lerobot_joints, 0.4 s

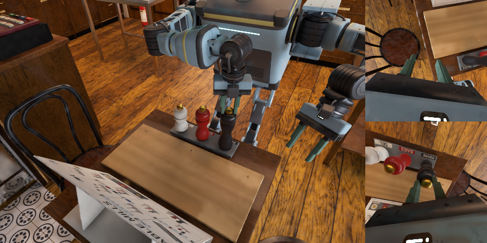R joints 119 -3 -82 83 90 -98 -121, 445 100 959, 0 0 -100, -47 88 0, 31. L joints 119 77 -89 121 -98 64 -160, 503 337 946, 43 -21 -88, -43 -90 0, 50. Torso joints 387. Base. Camera 1007 301 1430, -61 -43 -66, -54 84 -5
{"right_j1.pos": 119.0, "right_j2.pos": -3.5, "right_j3.pos": -82.4, "right_j4.pos": 83.2, "right_j5.pos": 89.7, "right_j6.pos": -97.7, "right_j7.pos": -121.2, "right_grip.pos": 28, "left_j1.pos": 118.8, "left_j2.pos": 77.3, "left_j3.pos": -88.5, "left_j4.pos": 120.8, "left_j5.pos": -98.3, "left_j6.pos": 64.3, "left_j7.pos": -160.2, "left_grip.pos": 46, "t1.pos": 387.3, "forward.pos": 0.0, "left.pos": 0.0, "turn_left.pos": 0.0}

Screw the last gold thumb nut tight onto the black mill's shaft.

{"right_j1.pos": 119.0, "right_j2.pos": -3.3, "right_j3.pos": -82.4, "right_j4.pos": 83.3, "right_j5.pos": 90.0, "right_j6.pos": -97.3, "right_j7.pos": -165.6, "right_grip.pos": 28, "left_j1.pos": 118.7, "left_j2.pos": 77.3, "left_j3.pos": -88.6, "left_j4.pos": 120.8, "left_j5.pos": -98.4, "left_j6.pos": 64.2, "left_j7.pos": -160.2, "left_grip.pos": 46, "t1.pos": 388.1, "forward.pos": 0.2, "left.pos": 0.1, "turn_left.pos": 0.0}
